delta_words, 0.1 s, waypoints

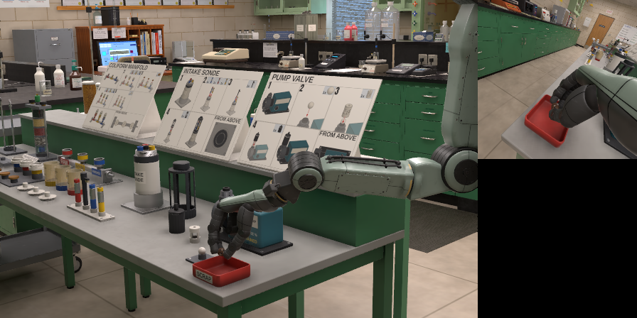R -47 511 1407, -34 93 -15, -77 -19 61, 10, tips 20 42 148, 30 72 150, 8 70 150, -13 51 68. Base. Camera 578, 0 21 98, 100 2 0

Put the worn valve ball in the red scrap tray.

R down 16 away 1 tipaway 0 close 10t500508498i499495498m500496498r500499501 B500500500
